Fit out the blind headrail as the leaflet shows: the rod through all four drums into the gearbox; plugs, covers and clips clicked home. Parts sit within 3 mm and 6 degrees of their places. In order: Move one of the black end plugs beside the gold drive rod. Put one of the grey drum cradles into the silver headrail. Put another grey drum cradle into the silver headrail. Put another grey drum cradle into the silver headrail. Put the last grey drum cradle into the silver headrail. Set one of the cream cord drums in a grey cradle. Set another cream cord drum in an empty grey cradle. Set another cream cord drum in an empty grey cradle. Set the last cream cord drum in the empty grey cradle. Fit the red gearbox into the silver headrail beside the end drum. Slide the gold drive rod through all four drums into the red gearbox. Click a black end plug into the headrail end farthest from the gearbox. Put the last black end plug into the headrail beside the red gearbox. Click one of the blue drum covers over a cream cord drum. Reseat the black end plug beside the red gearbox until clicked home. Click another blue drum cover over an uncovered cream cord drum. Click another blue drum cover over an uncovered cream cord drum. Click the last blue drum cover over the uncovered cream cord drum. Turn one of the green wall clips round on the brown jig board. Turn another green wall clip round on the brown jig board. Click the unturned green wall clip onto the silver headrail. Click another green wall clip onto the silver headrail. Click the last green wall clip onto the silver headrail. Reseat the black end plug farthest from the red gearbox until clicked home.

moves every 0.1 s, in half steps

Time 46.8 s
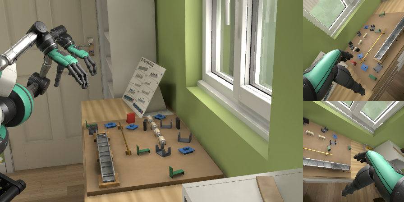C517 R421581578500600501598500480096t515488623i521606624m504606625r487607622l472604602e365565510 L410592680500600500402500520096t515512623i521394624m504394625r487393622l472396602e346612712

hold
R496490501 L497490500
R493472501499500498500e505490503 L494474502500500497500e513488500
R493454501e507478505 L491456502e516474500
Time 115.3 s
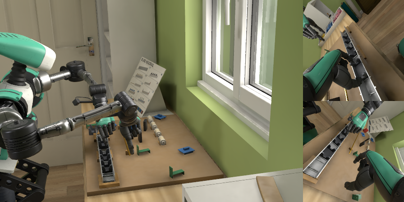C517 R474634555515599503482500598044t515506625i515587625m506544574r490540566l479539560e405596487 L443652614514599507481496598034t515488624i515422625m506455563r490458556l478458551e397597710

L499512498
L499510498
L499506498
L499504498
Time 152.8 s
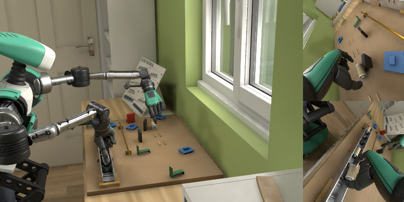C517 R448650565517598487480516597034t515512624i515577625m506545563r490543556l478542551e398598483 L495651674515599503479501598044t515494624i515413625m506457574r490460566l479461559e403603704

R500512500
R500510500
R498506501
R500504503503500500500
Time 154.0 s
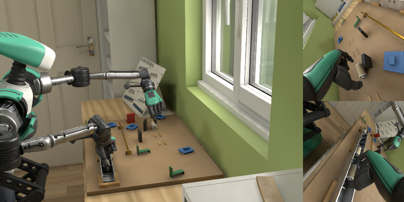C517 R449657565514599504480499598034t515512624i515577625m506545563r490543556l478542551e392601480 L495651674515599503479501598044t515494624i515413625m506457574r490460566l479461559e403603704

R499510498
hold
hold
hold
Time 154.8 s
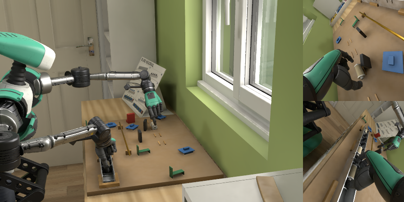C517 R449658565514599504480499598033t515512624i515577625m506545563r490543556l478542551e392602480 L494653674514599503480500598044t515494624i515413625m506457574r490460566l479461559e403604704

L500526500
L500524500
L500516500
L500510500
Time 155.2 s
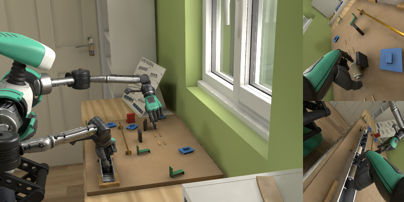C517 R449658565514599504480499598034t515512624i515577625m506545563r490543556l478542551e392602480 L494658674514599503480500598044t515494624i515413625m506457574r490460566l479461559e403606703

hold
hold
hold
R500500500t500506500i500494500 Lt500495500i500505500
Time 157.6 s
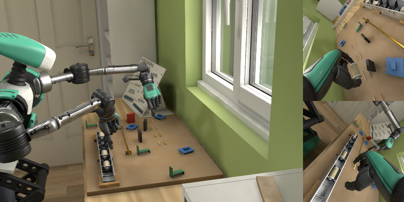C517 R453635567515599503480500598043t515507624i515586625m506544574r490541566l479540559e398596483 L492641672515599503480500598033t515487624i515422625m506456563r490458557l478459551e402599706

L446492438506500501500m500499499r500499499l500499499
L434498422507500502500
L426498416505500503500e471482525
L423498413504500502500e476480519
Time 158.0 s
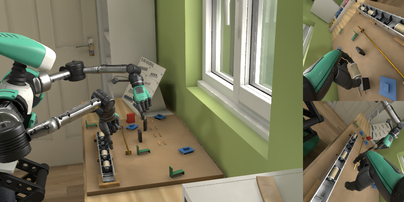C517 R453635567515599503480500598043t515507624i515586625m506544574r490541566l479540559e398596483 L479641657514599508480495598033t515487624i515422625m506455563r490458556l478458551e395596712

L423498413504500502500e481478512
L422498414507502502500
L422500414507502502500
L423500413505500503500
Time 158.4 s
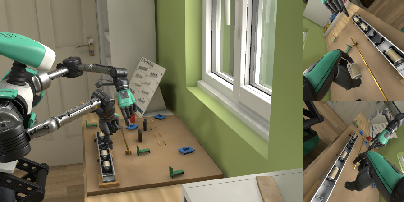C517 R453635567515599503480500598043t515507624i515586625m506544574r490541566l479540559e398596483 L463641639513598513481490598033t515487624i515422625m506455562r490458556l478458551e393592713

L423498413505500503500
L425498414507500502500e517472479
L427502417506500501500e520470474
L438514431504500502500e520476474
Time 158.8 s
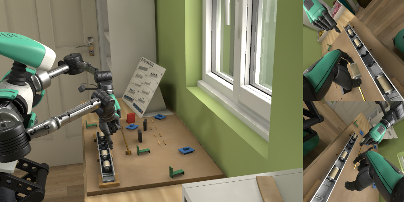C517 R453635567515599503480500598043t515507624i515586625m506544574r490541566l479540559e398596483 L447641621512598518480485597033t515487624i515422625m506455562r490458556l478458551e396587709

L453526448e521494475
L474532470501500502500e516500482
L487534487e509508493
L495520497
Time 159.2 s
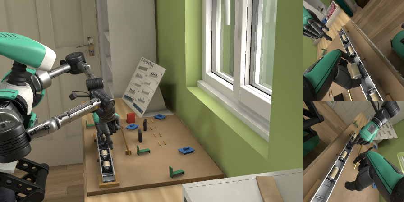C517 R453635567515599503480500598043t515507624i515586625m506544574r490541566l479540559e398596483 L440647614511597520480483597033t515487624i515422625m506455562r490458556l478458551e400586705

hold
L500500500
hold
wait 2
L500500500500502500500
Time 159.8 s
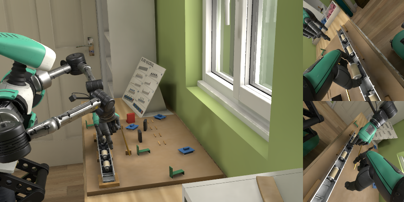C517 R453635567515599503480500598043t515507624i515586625m506544574r490541566l479540559e398596483 L440648614511598519480483597033t515487624i515422625m506455562r490458556l478458551e400586705

L500502497
L500506497497502500500
L499510498
L500512500
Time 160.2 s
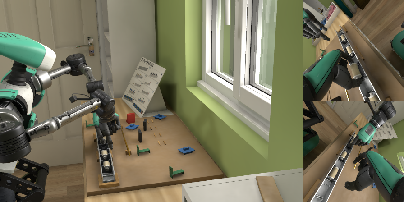C517 R453635567515599503480500598043t515507624i515586625m506544574r490541566l479540559e398596483 L440650613511598518482484597033t515487624i515422625m506455562r490458556l478458551e400588706

L500510500
L499508498
L499506496
L499506498494500499500
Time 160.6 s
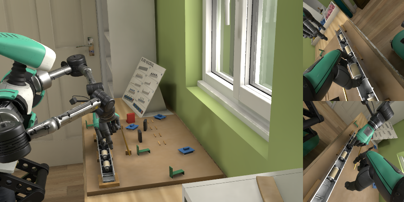C517 R453635567515599503480500598043t515507624i515586625m506544574r490541566l479540559e398596483 L440652613511598518482484597033t515487624i515422625m506455562r490458556l478458551e400588705

L500506503483500495500
L498508507478500495500
L498510507481500495500
L498512504488500497500
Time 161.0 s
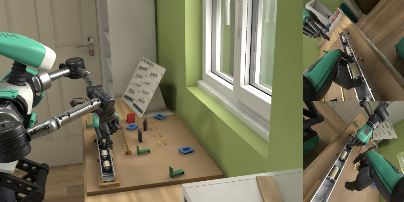C517 R453635567515599503480500598043t515507624i515586625m506544574r490541566l479540559e398596483 L440654613514599505482497598033t515487624i515422625m506455562r490458556l478458551e396593711

L501512502492500499500
L500512500494500499500
L500510500
L497510500
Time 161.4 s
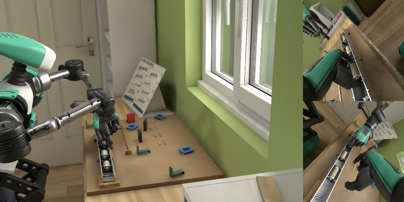C517 R453635567515599503480500598043t515507624i515586625m506544574r490541566l479540559e398596483 L440656613515599501482502598033t515487624i515422625m506455562r490458556l478458551e395596712

L498508501
L500504500
hold
hold
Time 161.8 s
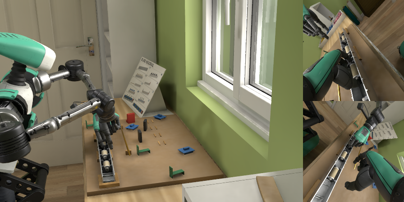C517 R453635567515599503480500598043t515507624i515586625m506544574r490541566l479540559e398596483 L440657613515599501482502598033t514487624i515422625m506455562r490458556l478458551e395596712

R509500521500498500500 L500500500t501489499i502511499r500499500
R519500544500496500500t500506500i500494500 Lt500495500i500505500
R528498567500494500500t500511500i500489500 Lt500501500i499500500r500501500
R536498584500494500500t500511500i500489500 Lt500501500i500499500r500501500
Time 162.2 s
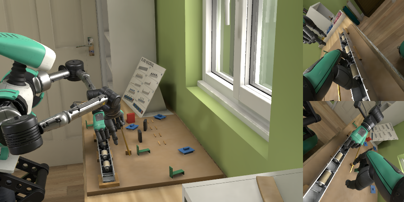C517 R458635578514599503477500597031t515514625i515578626m506544574r490541566l479540559e405592487 L440657613515599501482502598035t514488624i514421625m506455562r490458556l478458550e395596712

R541500597500492500500t500510500i500488500 Lt500502500i500498500
R546500607502492499500t500509500i500494500e583468582 L498498501t500502500i500498500
R548498612502492499500t500508500i500494500e577472592 L498486501t500504500i500496500
R548498612502492499500t501501499i501494499e572478601 L500470500t500504500i500494500m500501505r500501504l500502504
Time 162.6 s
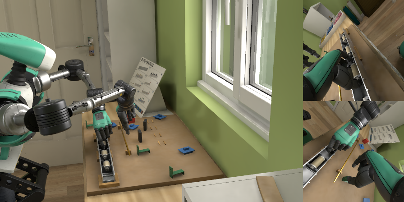C517 R468635600513599504471500596016t515525625i515569626m506543574r490541566l479540559e423586504 L440655613515599501482502598040t514492624i514418625m506455563r490458556l478458551e395596712

R546498614502492499500t501505498i501489498m500500498r500500498l500500498 L500462500t501502500m500502507r500501503l501503504
R548498612500492497500t500501500i500498500m500500501r500499500l500499500 L500458500m500501508r500501507l500501504
R548500612500492497500t500505499i500497499m500500499r500500499 L500456500500498500500m500500506l500500502e494476502
R548500612502492499500t500498501i500504501m500500501r500500501 L497450500500494500500m500500504l500500502
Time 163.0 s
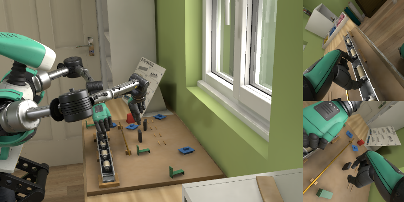C517 R478635624513599505465500594010t515528623i516563624m506543573r490540565l479539559e435585528 L440646614515599501480502598042t515493624i514414625m506456572r490460563l478460555e394592713

R548502610502492499500t500499501i500503501e527510631 L486438501501488502500m500500503r500500502
R546506604500492497500m500500501 L474430503501482502500r500500502l500500502
R534520585500494497500 L455446505501476502500r500500502
R524538563500494497500 L445470508501472502500l501500502
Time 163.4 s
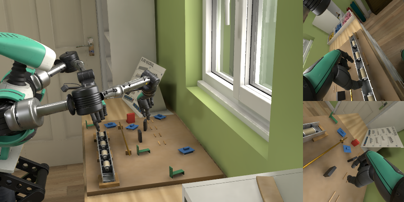C517 R486638644513599505460500592014t515526625i516567626m506543574r490540566l479539559e439589555 L433635615514599504466501594042t515493624i514414625m506457574r490460566l478460557e390585714

R516544533 L448488505503476500500
R510540513 L460496504503482500500e482480506
R506522501 L477500500500490500500l500501501
R502508499 L493500501500496500500
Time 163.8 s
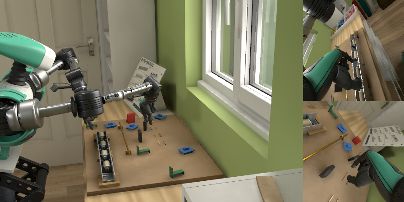C517 R488645647514599506459500591014t515526625i516567626m506543574r490540566l479539559e439594562 L426634615514599506456501590042t515493624i514414625m506457574r490460566l479461559e386581716

R500500500
hold
hold
B499505500
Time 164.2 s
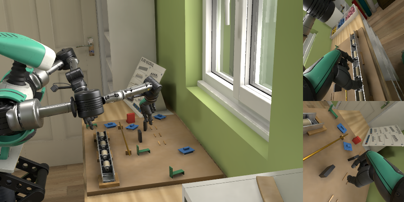C517 R488645647514599506459500591014t515526625i516567626m506543574r490540566l479539559e439594562 L426634616514599507456500590042t515493624i514414625m506457574r490460566l478461559e386581716

B496515500
R498500504500500500500 B493527500
B491536501
B489544501
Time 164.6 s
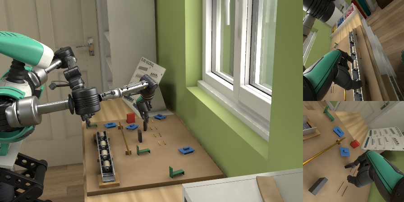C517 R483645659514599506459500591014t515526625i516567626m506543574r490540566l479539559e435595571 L421634627514599507455500590042t515493624i514414625m506456574r490460566l478461559e381581725

R498498501 B487550501
B487553500
B487554501
B487552501
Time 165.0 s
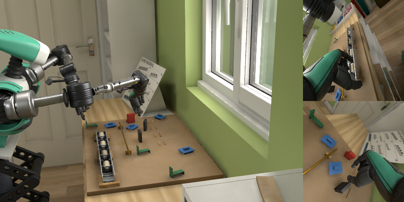C517 R473645680514599506459500591014t515526625i516567626m506543574r490540566l479539559e425594592 L411634648514599507455500589042t515493624i514414625m506456574r490460566l478461559e371581746

B488548501
B490541501
B492532501
B494521500
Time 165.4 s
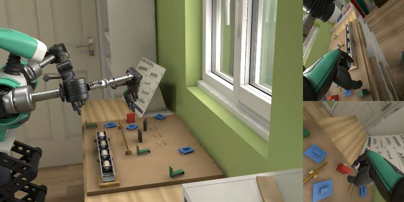C517 R466645695514599506459501591014t515526625i516567626m506543574r490540566l479539559e418594608 L404634664514599506455501589042t515493624i514414625m506456574r490460566l478461559e363581762

B497511500
hold
hold
hold
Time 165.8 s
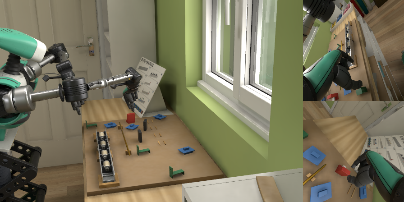C517 R465645696514599506459500591014t515526625i516567626m506543574r490540566l479539559e416594611 L404634665514599507455500589042t515493624i514414625m506456574r490460566l478461559e362581765

hold
R493504501
R488512497
R492522496
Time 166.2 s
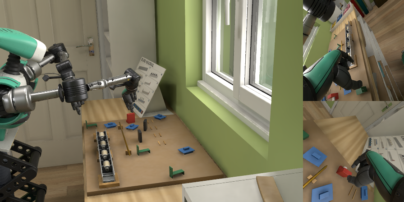C517 R463646696514599506459500591014t515526625i516567626m506543574r490540566l479539559e417595609 L403634665514599507455500589042t515493624i514414625m506456574r490460566l478461559e362581765

R498526497
R500528500500498500500
R498524501
R498516501
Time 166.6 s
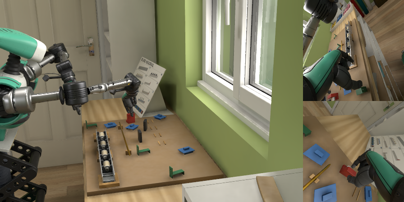C517 R463652696514599506458500591014t515526625i516567626m506543574r490540566l479539559e417598609 L403634665514599507455500589042t515493624i514414625m506456574r490460566l478461559e362581765

R500510500
hold
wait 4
R498498501
hold
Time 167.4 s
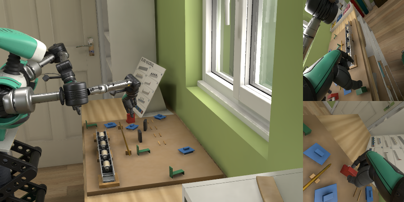C517 R464653696514599506458500591014t515526625i516567626m506543574r490540566l479539559e417598609 L403634665514599507455500589042t515493624i514414625m506456574r490460566l478461559e362581765

hold
hold
Rt500507500i500494500
hold
Rt500506500i500493500
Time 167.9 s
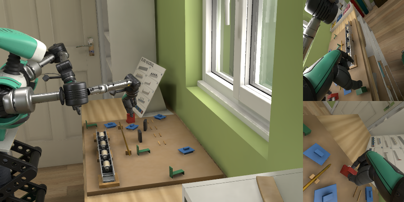C517 R463653696514599506458500591006t515532625i516562626m506543574r490540566l479539559e417598609 L403634665514599507455500589042t515493624i514414625m506456574r490460566l478461559e362581765

Rt500506500i501493500
Rt500501500
Rt501506498i501494498
Rt501512496i501490496m500500497r500500497l501501498
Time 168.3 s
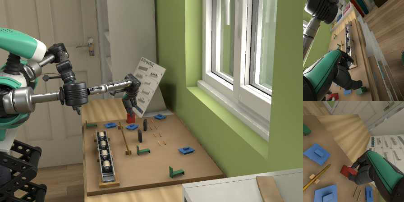C517 R463653696514599506458500591004t515532625i516559626m506543574r490540566l479539559e417598609 L403634665514599507455500589042t515493624i514414625m506456574r490460566l478461559e362581765

Rt502516495i502488495
Rt501514495m500500497r500500497l501500497
Ri502487495m500500497r500500497l501500498
Rm500500497l500500498
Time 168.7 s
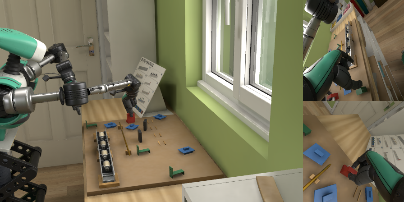C517 R463653696514599506458500591003t515533624i516559626m506544570r490540562l479539556e417598609 L403634665514599507455500589042t515493624i514414625m506456574r490460566l478461559e362581765

Rt501513496m500500497r500500497l500500498
R500482500
R500458500m500500497r500501497l500501498
R499442496
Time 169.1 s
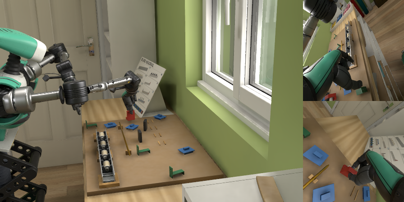C517 R464647696514599506458500591003t515533624i516559625m507544567r490541559l479540553e417597609 L403634665514599507455500589042t515493624i514414625m506456574r490460566l478461559e362581765

R497442490500502500500e499466488
R496452470m500500497r500501498l500501498e500466464
R496464440501504502500e502474432
R495478407500504503500e500484403
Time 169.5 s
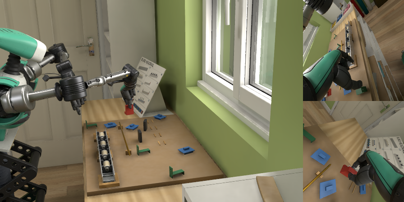C517 R463639687514599506460500592003t515533624i516559625m507544564r490542557l478541551e417591601 L403634665514599507455500589042t515493624i514414625m506456574r490460566l478461559e362582765

R493486388500504503500m500501499r499501499l500501499e493486391
R490498381500506503500
R491500379500506503500
R493500378497504502500e469500400
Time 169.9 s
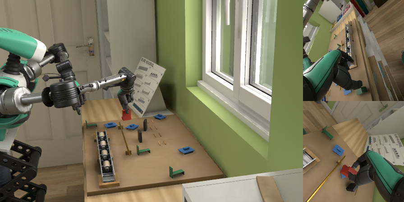C517 R461638663513599506464499593004t515533624i516559625m507545563r489542556l478542551e414589578 L403634665514599507455500589042t515493624i514414625m506456574r490460566l478461559e362581765

R492500377497504502500e464500406
R490498378500506503500e459504410
R492502377498506504500e454508416
R492500377498504504500
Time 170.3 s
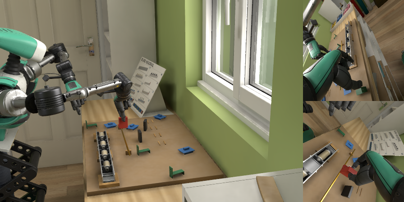C517 R459638637512599504467500595004t515533624i516559625m507545563r489542556l478542551e405590558 L403634665514599507455500589042t515493624i514414625m506456574r490460566l478461559e362581765

R492500377498504501500
R492502377498506501500
R493500378498506504500
R493500378498506504500e449506451
